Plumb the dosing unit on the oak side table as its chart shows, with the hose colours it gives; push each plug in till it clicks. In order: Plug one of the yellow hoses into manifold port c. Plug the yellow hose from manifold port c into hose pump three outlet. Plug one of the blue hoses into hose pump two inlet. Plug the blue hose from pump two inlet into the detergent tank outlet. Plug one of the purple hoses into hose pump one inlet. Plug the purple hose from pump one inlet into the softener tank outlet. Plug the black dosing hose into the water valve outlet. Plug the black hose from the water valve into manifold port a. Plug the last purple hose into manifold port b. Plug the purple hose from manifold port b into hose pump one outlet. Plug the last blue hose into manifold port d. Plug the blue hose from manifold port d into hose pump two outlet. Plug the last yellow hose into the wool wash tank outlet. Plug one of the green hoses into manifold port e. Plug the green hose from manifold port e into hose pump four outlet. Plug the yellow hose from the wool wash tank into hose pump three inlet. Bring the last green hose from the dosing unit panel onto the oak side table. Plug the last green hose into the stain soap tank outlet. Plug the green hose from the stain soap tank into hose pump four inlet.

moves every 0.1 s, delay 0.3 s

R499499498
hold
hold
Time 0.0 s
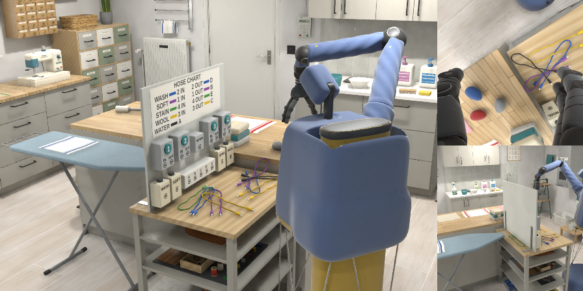C518 R603685939499600500409499460152t500408677i515590678m485590678e704582899

R500498499
hold
hold
R499499498
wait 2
R498498497t500501500i500499500m500499500
R492498492t500509500i500491500m500491500
R487499487t500512500i500488500m500488500
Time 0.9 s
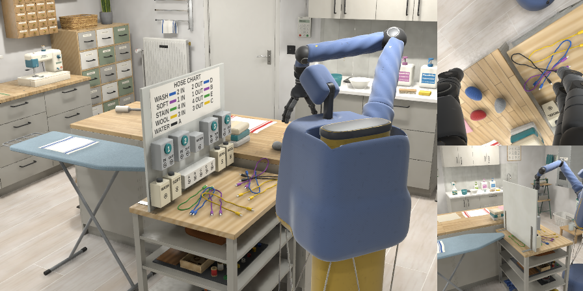C518 R603685939499600500409499460152t500408677i515590678m485590678e704582899

R489499490t500511499i500489499m500489499
Rt500509499i500490499m500490499
R500499498t500507500i500489500m500489500
Rt500506500i500488500m500488500
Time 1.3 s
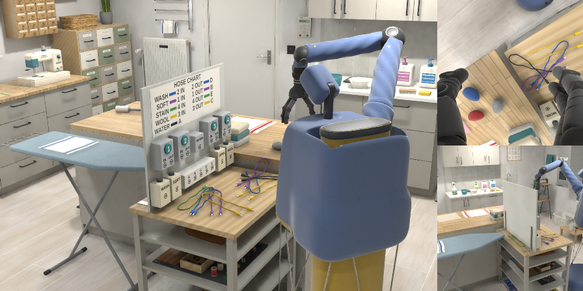C518 R599685936500600500409500460136t500420677i515578678m485578678e702581899

Rt500506500i500488500m500488500
Rt500507500i500488500m500488500
R498498498t500508500i500488500m500488500
R498497497t500508500i500488500m500488500
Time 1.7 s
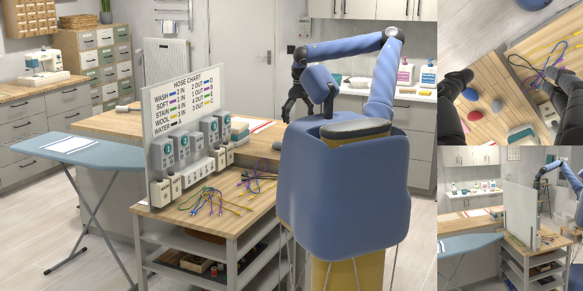C518 R599685936499600500409499460117t500427677i515567678m485567678e702582899

Rt500509500i500488499m500488499
Rt500509500i500488493m500488493
Rt500509500i500488488m500488488
Rt500509500i500487484m500487484
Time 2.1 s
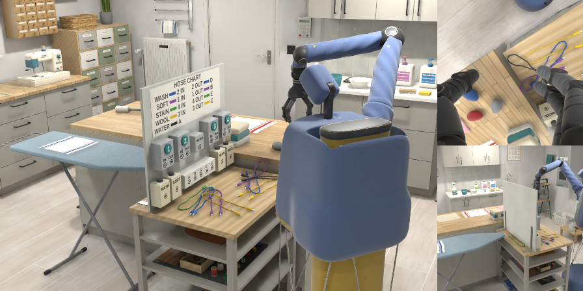C518 R599685935499600500409499460090t500438677i515551678m485551678e702581899

Rt500510498i500489488m500489488
R499497498t500512492i500489494m500489494
R499494498t500512487i500490498m500490498e500496500
R499490498t500512484i500494499m500494499e500491500
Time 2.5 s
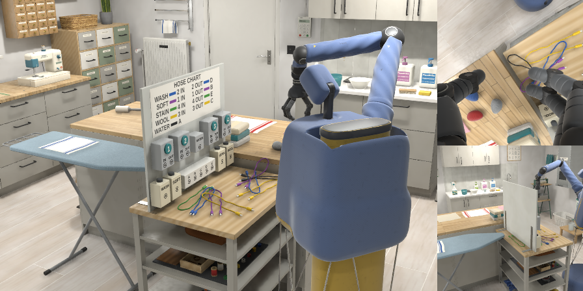C518 R599685935499600500409499460062t500449676i515534662m485534662e702581899

R499486498t500511489i500496500m500496500e501488502
R500482499t500509494i500498500m500498500e501485502
R500478499t500507499e501482501
R499475498t500505500e501481500
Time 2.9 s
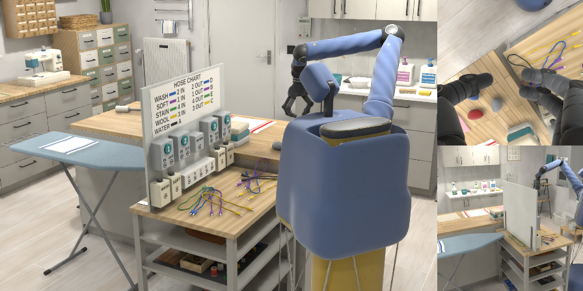C518 R599681935499600500409499460037t500465660i515525660m485525660e702578899

R499474498t500505500e501481500
R499476498t500504499i500499499m500499499e501481501
R499478499t500506498i500497499m500497499e501481502
R500477499t500499500i500499500m500499500e501481502
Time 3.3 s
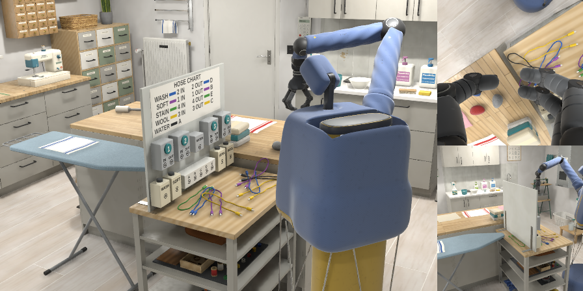C518 R599672935499600500409499460028t500473659i515524660m485524660e702569898

R500477499t500500501i500501501m500501501e501481501
R499479498e501481501
R499478498e501481502
R499477498e501481502
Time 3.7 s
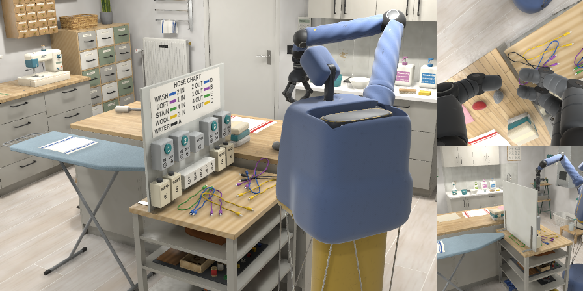C518 R599662935499600500409499460025t500475658i515522660m485522660e702560898

R499478498e501481502
R499478498e501481501
R500479499e501482502
R500478499e501482502
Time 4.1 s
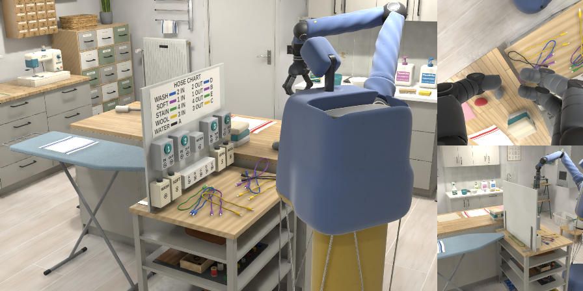C518 R599653935499600500409499460026t500475659i515524660m485524660e702550898

R499478498e501481502
R499477498e501480501
R499478498e501481502
R499478498e501481502
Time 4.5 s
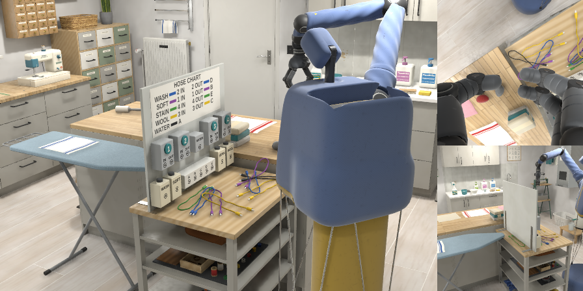C518 R599644936499600500409499460026t500475659i515524660m485524660e702542898

R499477498e501481502
R499477498e501481501
R500479498e501482502
R500478498e501481502
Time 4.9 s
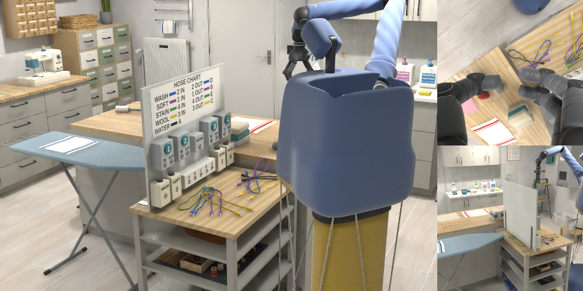C518 R599635935499600500409499460026t500475659i515524660m485524660e702532898

R499477498e501480502
R499476498e501480501
R499477498e501481501
R499479498e501482502
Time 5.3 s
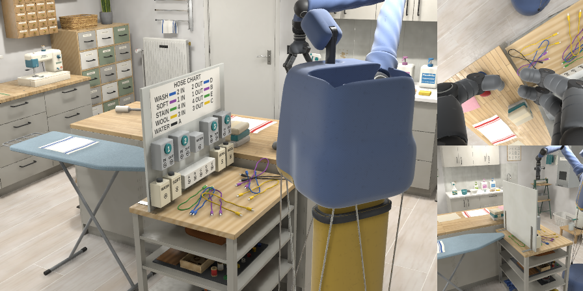C518 R599626935499600500409499460026t500475659i515524660m485524660e702523898

R499479498e501482502
R499478498e501482502
R499480498e501482502
R500484498e501483504
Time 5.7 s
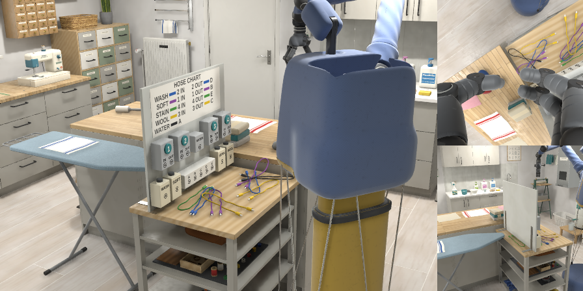C518 R599617935499600500409499460026t500475659i515524660m485524660e702514898

R500488498e501488504
R499492498e501494503
R499496498
hold
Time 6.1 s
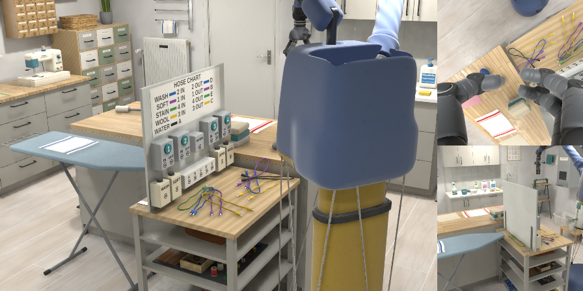C518 R599610935499600500409500460026t500475659i515524660m485524660e702506899

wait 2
B500500501
B497499508
B492498520
B487496533
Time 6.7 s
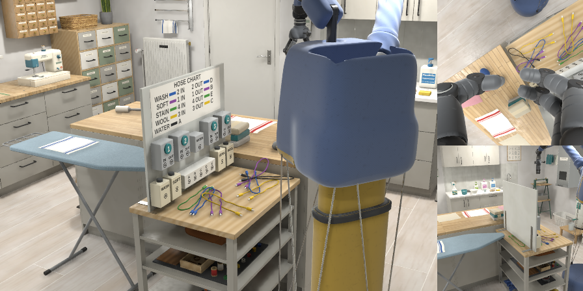C518 R599610936499600500409499460026t500475659i515524660m485524660e702506899

B483494545
B479493555
B475492564
B473491571
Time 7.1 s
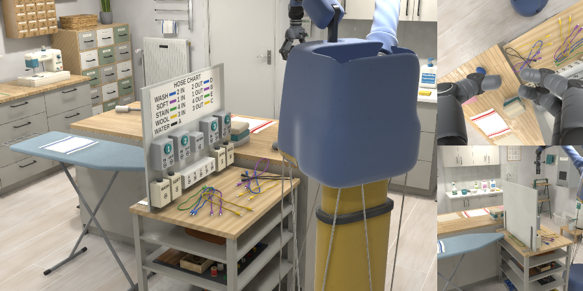C518 R589610931499600500412499453026t500475659i515524660m485524660e693506903

B472490575
B471490576
B471490575
B472490572
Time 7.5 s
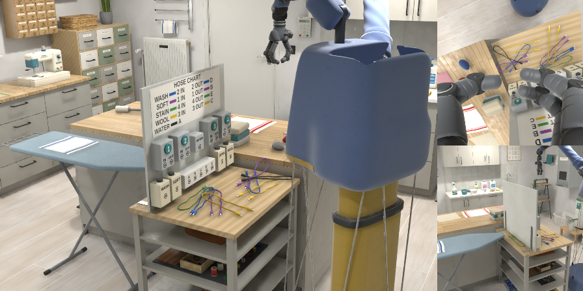C518 R565610915499600500423500437026t500475659i515524660m485524660e671506908

B475491566
B478493557
B482495546
B487496535
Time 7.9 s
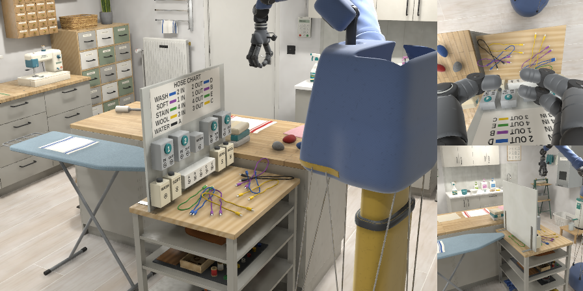C518 R545610896500600500436500423026t500475659i515524660m485524660e654506909

B492497522
hold
hold
hold
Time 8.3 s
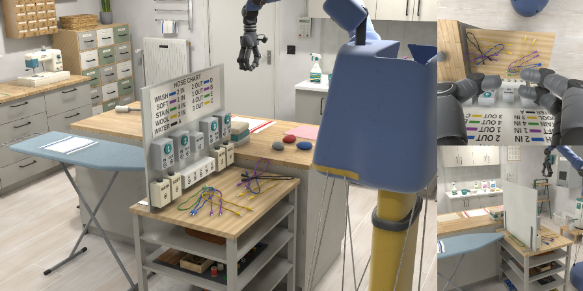C518 R533610878500600500449500414026t500475659i515524660m485524660e637506907

hold
hold
R500511495
R499526493501500501500
